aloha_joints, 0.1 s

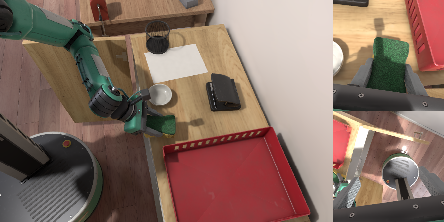R joints 113 5 -89 74 -68 99 -108, 572 79 1312, 0 0 -100, 0 -100 0, 110. L joints -22 33 5 133 -5 -86 60, 409 465 923, 49 50 -71, 71 -71 -1, 57. Torso joints 738. Camera 653 220 1663, -31 36 -88, 70 71 4
[-0.386, 0.583, 0.085, 2.326, -0.095, -1.496, 1.052, 0.52, 1.977, 0.081, -1.550, 1.300, -1.192, 1.727, -1.889, 1.00, 0.738]

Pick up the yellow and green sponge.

[-0.385, 0.581, 0.081, 2.329, -0.099, -1.500, 1.052, 0.51, 1.977, 0.081, -1.550, 1.300, -1.192, 1.726, -1.889, 1.00, 0.738]
